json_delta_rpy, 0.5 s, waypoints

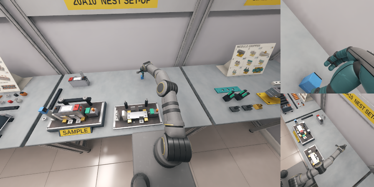R 734 60 65, 9 1 -100, 99 10 9, 51, tips 13 7 104, 18 71 105, 3 72 105. Base. Head -6 53. Camera 14 152 691, 60 -6 -80, -10 -100 0

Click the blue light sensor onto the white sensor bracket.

{"arm": {"position": {"x": -1.5, "y": 1.0, "z": -8.1}, "grip": 0.53, "thumb": {"thumb_x": 0.0, "thumb_y": 5.0, "thumb_z": 0.0}, "index": {"index_x": 0.0, "index_y": -5.0, "index_z": 0.0}, "middle": {"middle_x": 0.0, "middle_y": -5.0, "middle_z": 0.0}}, "base": {"forward": 0.0, "left": 0.1, "turn_left": 0.0}}
